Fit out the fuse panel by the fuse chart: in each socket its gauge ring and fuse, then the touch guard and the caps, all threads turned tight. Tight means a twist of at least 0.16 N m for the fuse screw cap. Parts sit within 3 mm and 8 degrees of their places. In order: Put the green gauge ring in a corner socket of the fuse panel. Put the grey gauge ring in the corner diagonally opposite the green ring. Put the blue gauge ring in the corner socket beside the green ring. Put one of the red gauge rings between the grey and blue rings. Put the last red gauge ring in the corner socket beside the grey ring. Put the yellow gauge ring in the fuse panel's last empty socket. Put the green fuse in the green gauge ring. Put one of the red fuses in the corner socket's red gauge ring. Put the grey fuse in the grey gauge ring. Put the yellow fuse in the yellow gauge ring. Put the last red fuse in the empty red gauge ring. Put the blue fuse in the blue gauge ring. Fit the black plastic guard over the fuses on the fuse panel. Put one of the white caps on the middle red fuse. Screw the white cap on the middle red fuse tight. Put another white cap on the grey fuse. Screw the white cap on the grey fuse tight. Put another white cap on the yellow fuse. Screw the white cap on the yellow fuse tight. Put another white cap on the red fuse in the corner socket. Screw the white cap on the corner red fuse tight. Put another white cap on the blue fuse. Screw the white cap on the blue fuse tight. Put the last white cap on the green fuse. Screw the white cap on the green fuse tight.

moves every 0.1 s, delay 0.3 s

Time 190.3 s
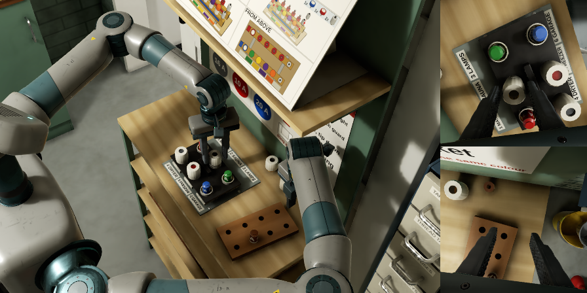C550 R546781425507600505554500416056e538712337 L492786476500600500405500469047e425714529

L499499500500500500460
L499499500500500500460
L499499500500500500490
L499499500500504500490
L499499500500523500490
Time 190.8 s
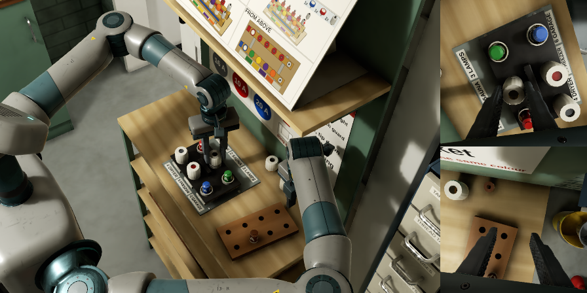C550 R546781425507600505554500416056e538712337 L492786476500600500405500469036e425714529

L499499500500545500500
L499499500500562500500
L499499500500568500500
L499499500500570500500
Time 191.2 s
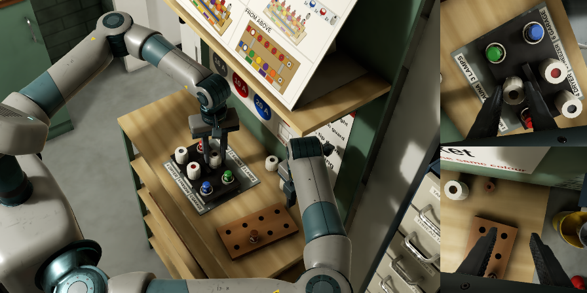C550 R546781425507600505554500416056e538712337 L492786476500600500400500491036e425715529

L499499500500570500500
L499499500500570500500e501505500
L499499500500570500500
L499499500500570500500
